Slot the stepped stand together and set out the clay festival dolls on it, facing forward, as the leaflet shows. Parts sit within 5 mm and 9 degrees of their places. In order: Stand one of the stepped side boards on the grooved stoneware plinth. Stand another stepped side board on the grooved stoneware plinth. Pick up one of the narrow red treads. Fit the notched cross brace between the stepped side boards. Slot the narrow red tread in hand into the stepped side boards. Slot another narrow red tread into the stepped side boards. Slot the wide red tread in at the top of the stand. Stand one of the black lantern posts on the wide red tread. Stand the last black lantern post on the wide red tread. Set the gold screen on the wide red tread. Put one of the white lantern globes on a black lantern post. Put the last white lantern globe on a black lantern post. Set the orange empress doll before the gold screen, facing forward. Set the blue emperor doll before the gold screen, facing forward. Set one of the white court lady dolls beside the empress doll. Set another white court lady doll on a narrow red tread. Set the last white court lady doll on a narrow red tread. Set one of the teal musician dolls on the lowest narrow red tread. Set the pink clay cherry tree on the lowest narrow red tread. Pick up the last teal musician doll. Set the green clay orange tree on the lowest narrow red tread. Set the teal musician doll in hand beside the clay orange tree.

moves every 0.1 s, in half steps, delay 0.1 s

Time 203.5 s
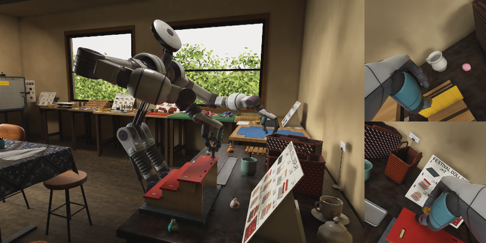C509 R535573508505600496594494465000t523544653i525572654m509556578e399481513 L661585675506600497407507535024t521464653i530420655m506419654e569537782

R501506499
R501506499
R500508500
R500508500
R499506499
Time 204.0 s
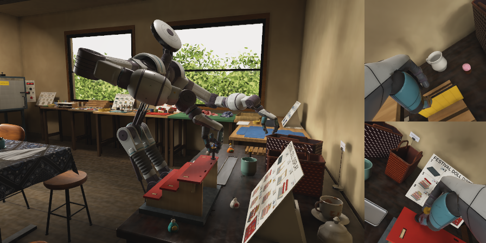C509 R535574508505600496594494465000t523544653i525572654m509556578e400482513 L661585675506600497407507535024t521464653i530420655m506419654e569537782

hold
hold
hold
Rt501503499i500497499
Rt499500500i500499500
Rt500499500i500501500
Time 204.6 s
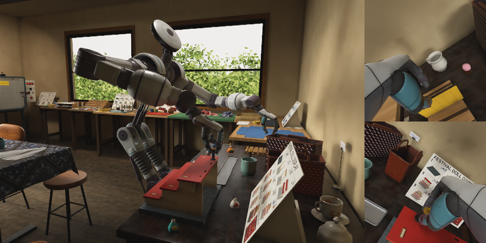C509 R535575508505600496594494465000t522544653i524573655m509556578e400482513 L661585675506600497407507535024t521464653i530420655m506419654e569537782

hold
Rt500499500i500501500
Rt500499500i500502500
Rt500495500i499505500m500500501
Rt500492500i499508500m500500502
